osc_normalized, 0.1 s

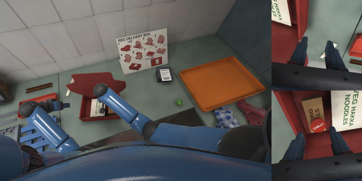R 451 145 126, 18 1 -98, 0 100 1, 55. L 426 420 160, 42 -16 -89, 0 98 -18, 40. Base. Head -5 61. Camera 95 -5 888, 49 -4 -87, -8 -100 0

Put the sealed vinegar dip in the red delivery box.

[-0.007, -0.192, 0.005, 0.000, 0.000, 0.000, -0.63, 0.000, 0.000, 0.000, 0.000, 0.000, 0.000, 0.15, 0.000, 0.000, 0.000, 0.000, 0.000]
